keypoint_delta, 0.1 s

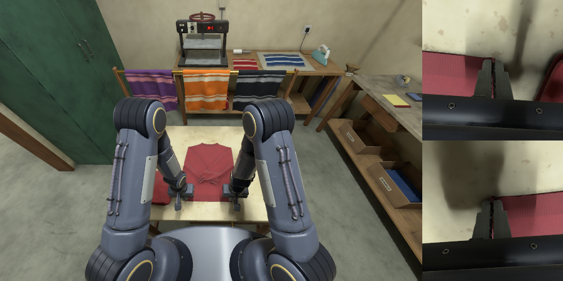R 102 783 281, -5 100 0, -100 -5 1, 3. L -128 783 283, 5 100 0, -100 5 1, 3. Base. Head 0 50. Camera 1599, 0 77 64, 100 0 0

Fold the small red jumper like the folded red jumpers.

R502500500511500500489499500 L500500500495500500504500500 B500500500 E500500
